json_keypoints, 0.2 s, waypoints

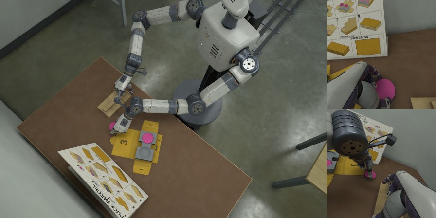R 646 -89 71, 19 36 -91, 95 17 26, 62, tips 15 -6 124, 15 99 125, 6 44 74, -10 40 66, -21 39 59. L 783 11 17, 25 -36 -90, -83 -56 0, 32, tips 16 -17 125, 15 -83 125, 6 -44 74, -10 -40 66, -21 -39 59. Base. Camera 880 485 1360, -27 -28 -92, -82 58 7
{"right": {"points": [622.6, -131.5, 180.6, 606.6, -95.6, 60.1, 684.4, -81.8, 81.8], "thumb": [14.7, -5.6, 124.3], "index": [14.8, 99.1, 125.2], "middle": [6.3, 43.6, 74.5], "ring": [-9.9, 40.0, 66.2], "little": [-21.3, 39.5, 59.5]}, "left": {"points": [753.9, 54.7, 124.3, 762.0, -3.5, 16.6, 804.7, 25.4, 16.5], "thumb": [16.2, -16.7, 124.7], "index": [14.8, -83.0, 125.5], "middle": [6.2, -43.5, 74.2], "ring": [-9.8, -40.1, 66.0], "little": [-21.3, -39.1, 59.4]}, "base": [0.0, 0.0, 0.000]}

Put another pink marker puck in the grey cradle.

{"right": {"points": [623.9, -131.8, 180.1, 607.9, -95.8, 59.6, 685.6, -82.0, 81.2], "thumb": [14.9, -4.7, 124.4], "middle": [6.3, 43.5, 73.5], "ring": [-9.9, 40.0, 65.7], "little": [-21.1, 39.5, 59.5]}, "left": {"points": [753.2, 56.7, 147.3, 769.3, 4.3, 39.3, 796.0, 22.4, 39.3], "thumb": [15.2, -23.3, 123.7], "index": [15.3, -75.0, 125.5], "middle": [6.2, -43.6, 69.1], "ring": [-9.8, -40.1, 61.3], "little": [-20.8, -39.1, 56.4]}, "base": [-0.5, -0.3, 0.000]}
